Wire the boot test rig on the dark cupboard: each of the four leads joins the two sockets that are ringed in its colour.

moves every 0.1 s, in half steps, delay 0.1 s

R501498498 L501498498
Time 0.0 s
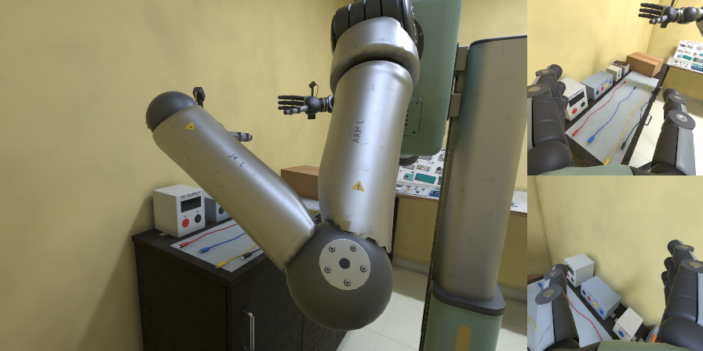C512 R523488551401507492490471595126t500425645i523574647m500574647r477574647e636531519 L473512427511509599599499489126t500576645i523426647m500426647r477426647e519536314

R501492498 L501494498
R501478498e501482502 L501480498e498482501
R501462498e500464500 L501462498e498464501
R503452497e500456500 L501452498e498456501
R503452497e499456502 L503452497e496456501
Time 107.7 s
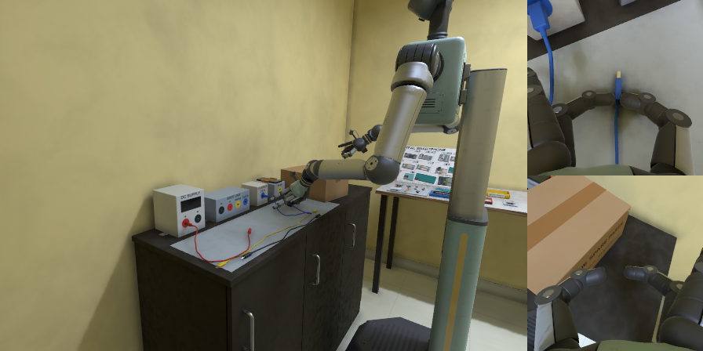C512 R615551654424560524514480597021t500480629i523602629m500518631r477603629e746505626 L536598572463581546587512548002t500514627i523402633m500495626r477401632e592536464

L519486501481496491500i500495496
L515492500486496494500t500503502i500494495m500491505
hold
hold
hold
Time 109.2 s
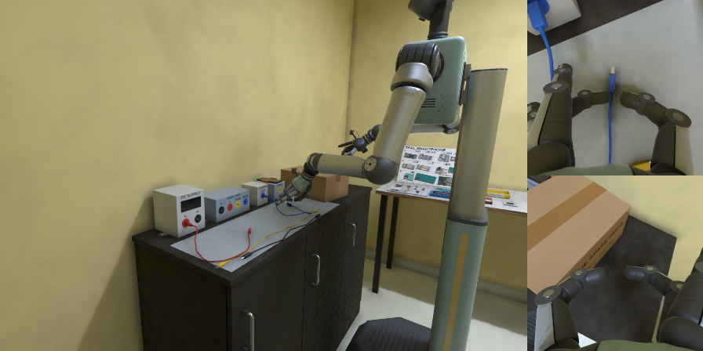C512 R615550654424560524514480597021t500480629i523602629m500518631r477603629e746505626 L538596572466586537586513549010t500515629i523440654m500487631r477398630e592537468

Li500519503
Li500513501
Li500491498
Li500491498
Li500509500
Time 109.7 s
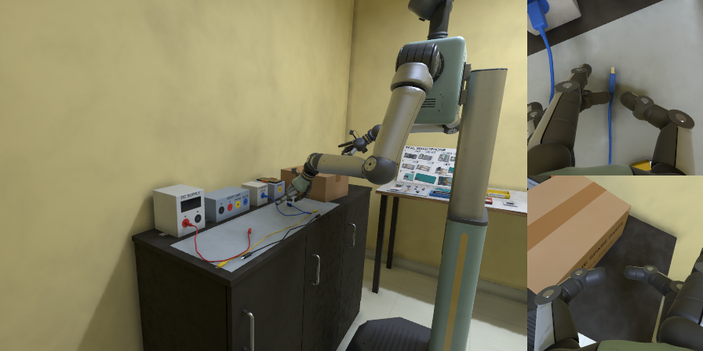C512 R615551654424560524514480597021t500480629i523602629m500518631r477603629e746505626 L538596572466586537586513549011t500515630i523456657m500487631r477398630e592537468

Li500516500
Li500516500
Li500510499
Li500508498
Li500507498
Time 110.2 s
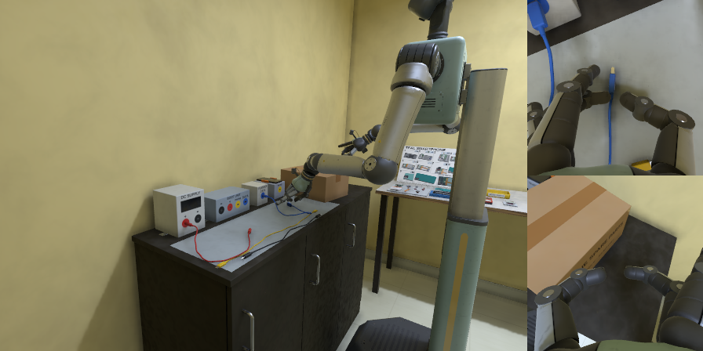C512 R615551654424560524514480597021t500480629i523602629m500518631r477603629e746505626 L538596572466586537586513549010t500515629i523472656m500487631r477398630e592537468

Li500506498
Li500507497
Li500507497
Li500507497
Li500506496
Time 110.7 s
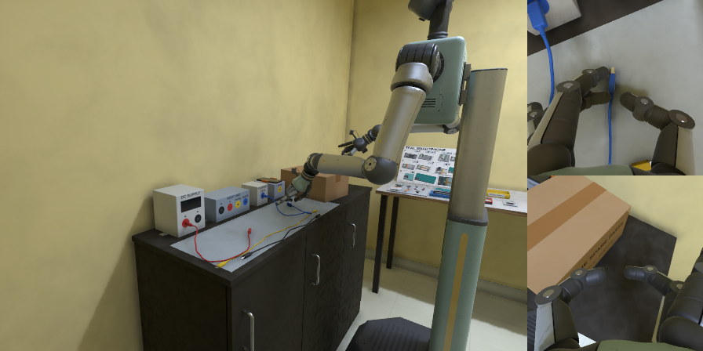C512 R615551654424560524514480597021t500480629i523602629m500518631r477603629e746505626 L538596572466586537586513549010t500515629i523484652m500487631r477398630e592537468

Li500506496
Li500505497
Li500503498
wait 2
L499498498t500506505i500475506m500499500
L499496498t500520511i500411487m500507495r500502502
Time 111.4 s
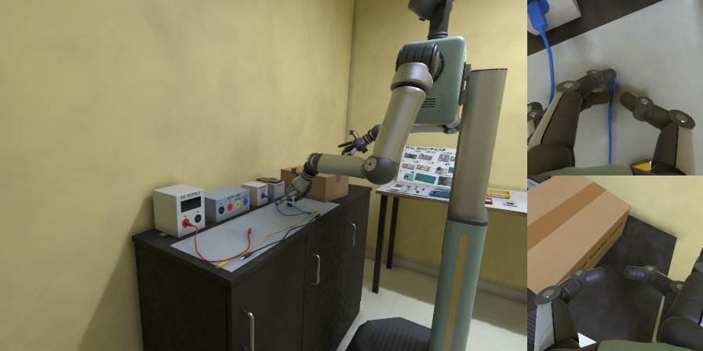C512 R615551654424560524514480597021t500480629i523602629m500518631r477603629e746505626 L538596572466586537586513549010t500515629i523491647m500487631r477398630e592537468

Lt500525509i500411480m500498500r500499500
Lt500517500
L501498498t500505492
Lt500496492i500492494
Lt500496495i500503503
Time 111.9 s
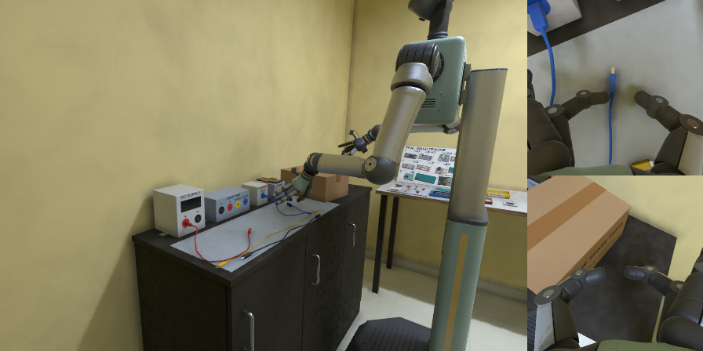C512 R615551654424560524514480597021t500480629i523602629m500518631r477603629e746505626 L538595572466586537586513549029t500532632i523399630m500485631r477399630e592537468

Li500517512
Li500520513
Li500518511
Li500521510
Li500522508
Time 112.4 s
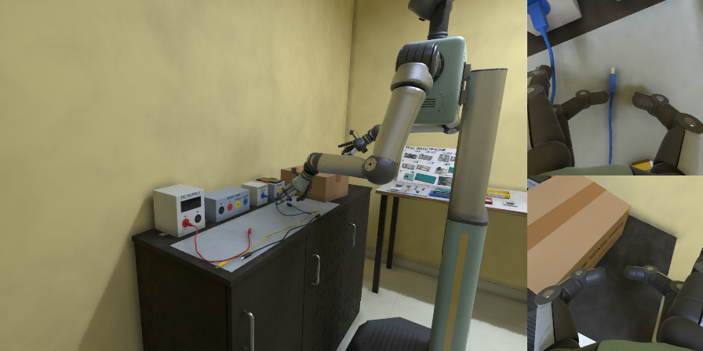C512 R615551654424560524514480597021t500480629i523602629m500518631r477603629e746505626 L538595572466586537586513549027t500530629i523419644m500485631r477399630e592537468

Li500522507
Li500523505
Li500523503
Li500523502
Li500523500
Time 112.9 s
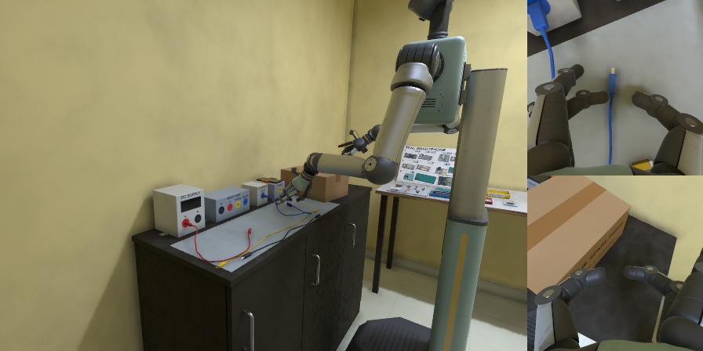C512 R615551654424560524514480597021t500480629i523602629m500518631r477603629e746505626 L538595572466586537586513549028t500531632i523458653m500485631r477399631e592537468

Li500523498
Li500522496
Li500520495
L502500499494500502500i500515495
L504504499489500505500i500511495
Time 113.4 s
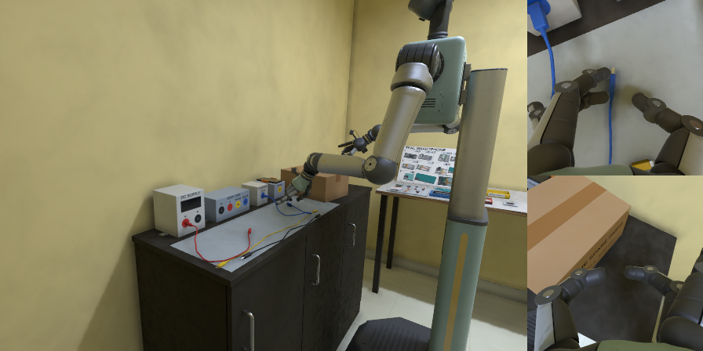C512 R615551654424560524514480597021t500480629i523602629m500518631r477603629e746505626 L538595572466587536586514549027t500530629i523487649m500485631r477399631e592537468

L502504499488498508500i500508495
L501504498488498508500i500506495
L503504497489498505500
L503504497489498505500i500502498
L501502498491498505500
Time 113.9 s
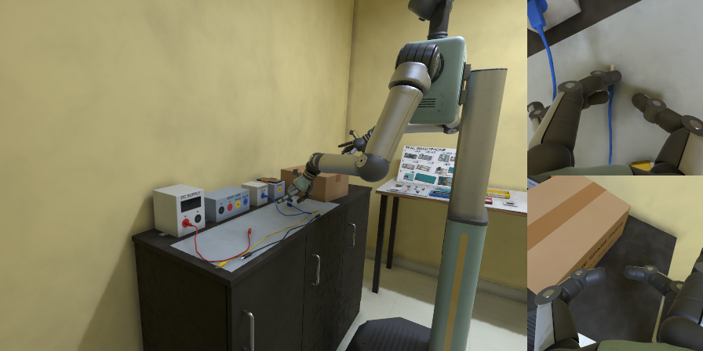C512 R615551654424560524514480597021t500480629i523602629m500518631r477603629e746505626 L539597572460588526584524548027t500530629i523499642m500485631r477399631e587536470

L501500498
hold
hold
L501492498
L501486498
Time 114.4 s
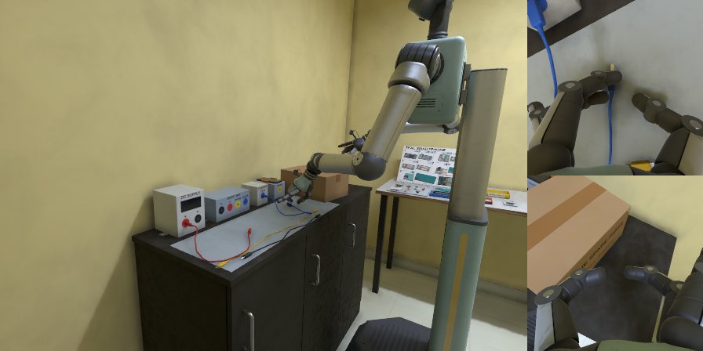C512 R615551654424560524514480597021t500480629i523602629m500518631r477603629e746505626 L539597572458588523584527548027t500530629i523499642m500485631r477399631e585535471

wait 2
L499498498
hold
Lt500502503i500468510
Lt500507504i500401490
Lt500503499i500405484
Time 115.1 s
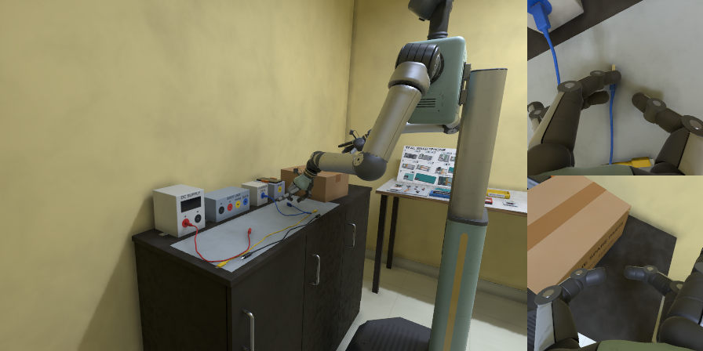C512 R615551654424560524514480597021t500480629i523602629m500518631r477603629e746505626 L539596572458588523584527548028t500530630i523492645m500485631r477399631e585535471

Lt500498498
hold
hold
Lt500499500
Lt500496501
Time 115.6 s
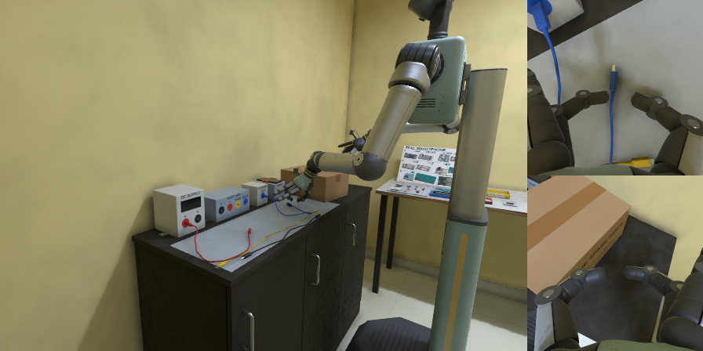C512 R615551654424560524514480597021t500480629i523602629m500518631r477603629e746505626 L539596572458588523584527548026t500529628i523400632m500485631r477399631e585535471

Lt500493501
Lt500491500
Lt500493500
Lt500494500
Lt500496500
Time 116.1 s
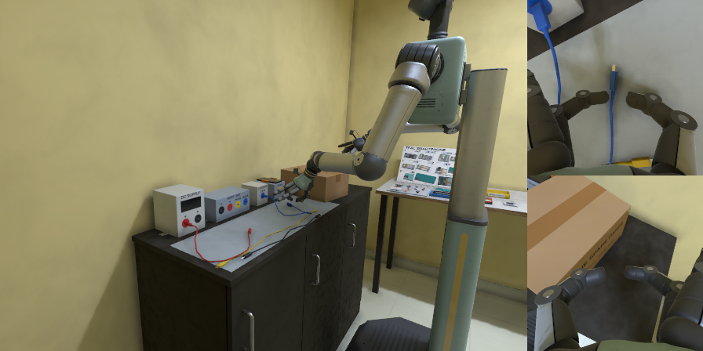C512 R615551654424560524514480597021t500480629i523602629m500518631r477603629e746505626 L539596572458588523584527548019t500521629i523400631m500485631r477399631e585535471

Lt500499499m500503499
Lt500500499m500500499
Lt500499500m500501500
Lt500498501i500497497m500499501r500498498
hold
Lt500499500m500499500
Li500497497
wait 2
Li500503503
Li500511508
hold
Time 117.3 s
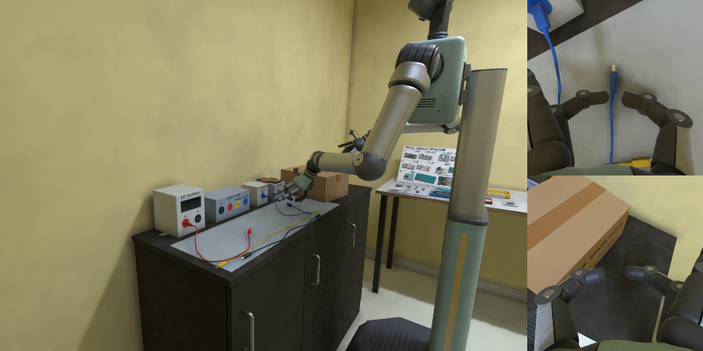C512 R615551654424560524514480597021t500480629i523602629m500518631r477603629e746505626 L539596572458588523584527548014t500517629i523401633m500485631r477399631e585535471

Li500518511
Li500521511
Li500521510
Li500522508
Li500523506
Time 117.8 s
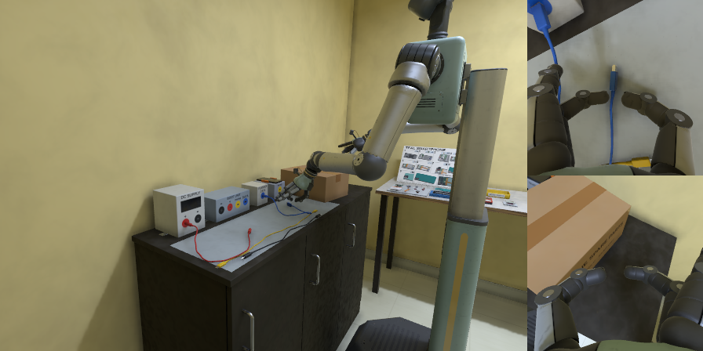C512 R615551654424560524514480597021t500480629i523602629m500518631r477603629e746505626 L539596572458588523584527548014t500517629i523429649m500485631r477399631e585535471

Li500523505
Li500523503
Li500523501
Li500523499
Li500523498
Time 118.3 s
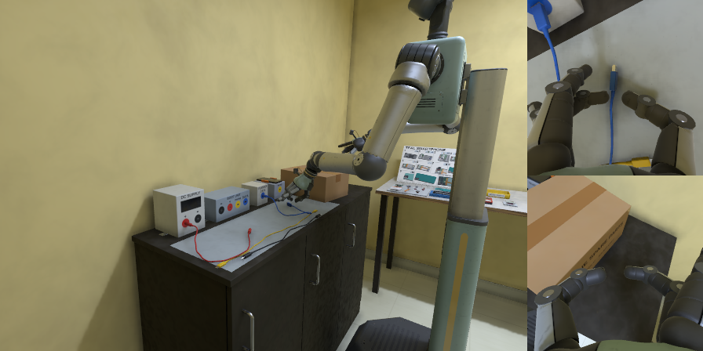C512 R615551654424560524514480597021t500480629i523602629m500518631r477603629e746505626 L539596572458588523584527548015t500517631i523465655m500485631r477399631e585535471

Li500520496
Li500514496
Li500509496
Li500507496
L501500498i500507496
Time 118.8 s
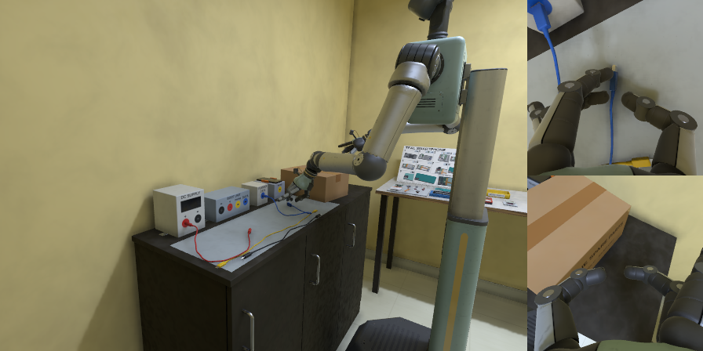C512 R615551654424560524514480597021t500480629i523602629m500518631r477603629e746505626 L539596572458588523584527548014t500517629i523490649m500485631r477399631e585535471

L501504498i500506495
L501506498i500506495
L499504498i500505496
L499502498
L501502498i500501499
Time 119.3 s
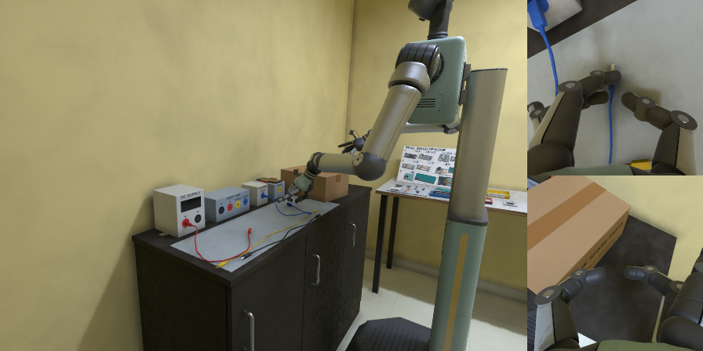C512 R615551654424560524514480597021t500480629i523602629m500518631r477603629e746505626 L539597572458588523584527548014t500517629i523498642m500485631r477399631e585535471

L501502498
hold
hold
L499504498
L499510496
L494508493
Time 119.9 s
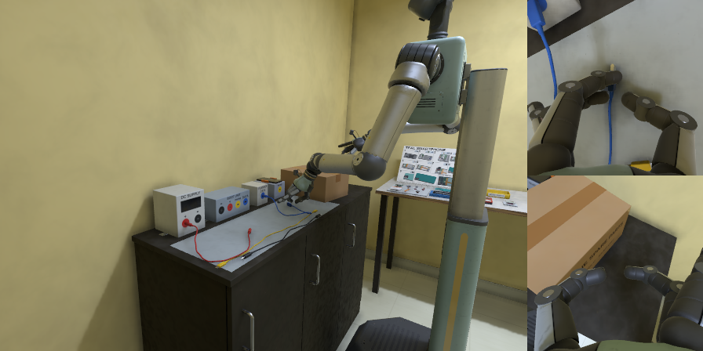C512 R615551654424560524514480597021t500480629i523602629m500518631r477603629e746505626 L539598572458588523584527548014t500517629i523499642m500485630r477399631e585535471

L491502490
L489500489
L487500489i500497502
L487500491
L490500492i500499500
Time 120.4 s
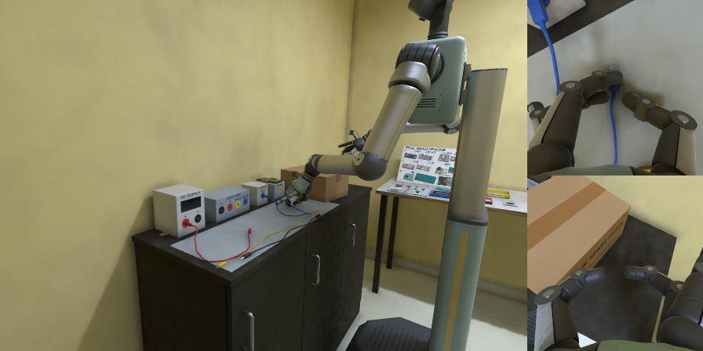C512 R615551654424560524514480597021t500480629i523602629m500518631r477603629e746505626 L536599570458588523584527548014t500517629i523499642m500485631r477399630e585535471

L494502493
L496504495i500501500
L497506497
L499506496i500501500
hold
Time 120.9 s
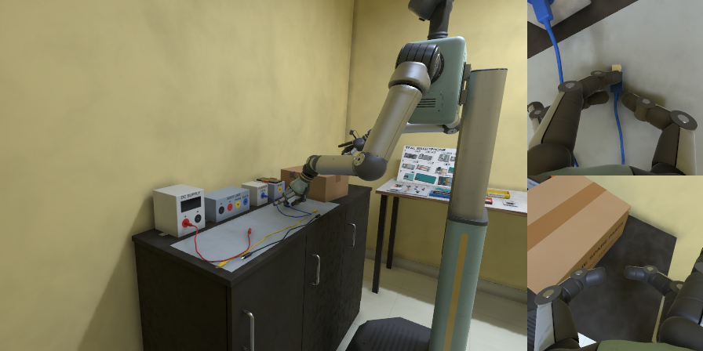C512 R615550654424560524514480597021t500480629i523602629m500518631r477603629e746505626 L534600569458588523584527548014t500517629i523499642m500485631r477399630e585535471

hold
L500504500506490498500
L498504501513480494500i500499500e507506502
L499504502517482493500i500498501
L496504501517488495500i500497502
